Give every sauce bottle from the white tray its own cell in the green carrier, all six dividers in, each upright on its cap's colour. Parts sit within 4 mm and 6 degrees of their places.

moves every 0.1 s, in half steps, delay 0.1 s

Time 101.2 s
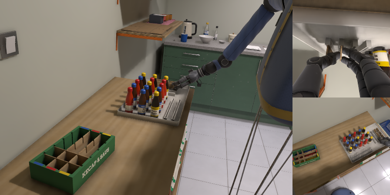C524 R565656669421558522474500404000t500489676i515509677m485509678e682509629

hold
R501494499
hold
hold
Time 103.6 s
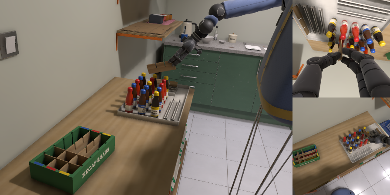C524 R547601613443581514483505402000t500489675i515509677m485509678e700499622

R462474396499494476500
R462474396499494476500
R460476397499494476500
R463476400498494477500
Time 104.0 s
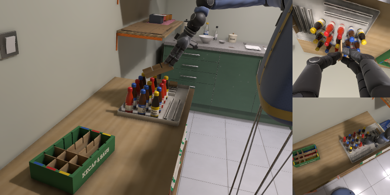C524 R539596592456589511489507401000t500489675i515509677m485508678e675503631

R466478400498496477500e343502517
R464478401498496477500e334492505
R463480403499496476500
R464488407499494476500e340478489
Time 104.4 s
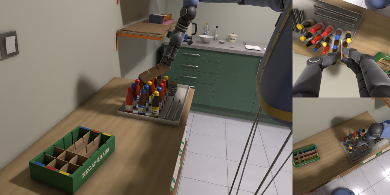C524 R532592572470595508494507400000t500489675i515509677m485508678e640504635

R463496414498494477500
R464504421498494477500
R465512423498494474500e365448462
R462520425499494473500e361454452
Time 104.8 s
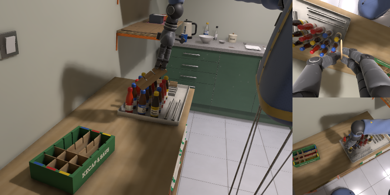C524 R524592555486599506500506400000t500489675i515509677m485508678e607498631

R457528425499492470500e360474442
R454540425498492469500e363490434
R454548428498492469500e370502430
R454548431497492467500e373506422
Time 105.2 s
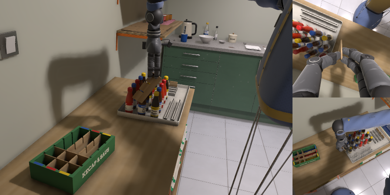C524 R515600540508600505507504400000t500489675i515509677m485509678e575490619

R454552431497490467500e376508413
R455552432498490469500e381510403
R457548434499492470500e387514395
R458546435498492472500e397512394
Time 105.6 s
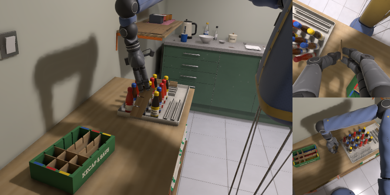C524 R505612526532595504514500401000t500489675i515509677m485509678e547491599

R461544438498492474500e404510387
R463544441498494474500e410510382
R466540447499494476500t500524487i500481491m500477488e418514379
R470534454501494480500e431508386
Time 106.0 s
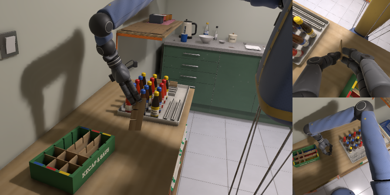C524 R497622513551586505519494402000t500489675i515509677m485508678e525493575

R481522468500496489500e456504418
R492506486e481498463
hold
hold
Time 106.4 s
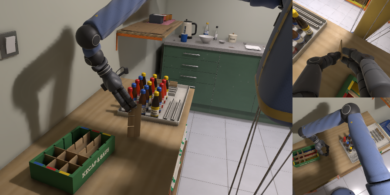C524 R493626508558581506520493402000t500489675i515509677m485508678e516494558

R503498497
hold
hold
R500500494
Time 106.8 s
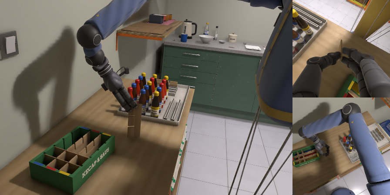C524 R493626509557582506521493402000t500489675i515509677m485508678e516494558

hold
R502500496
hold
hold
hold
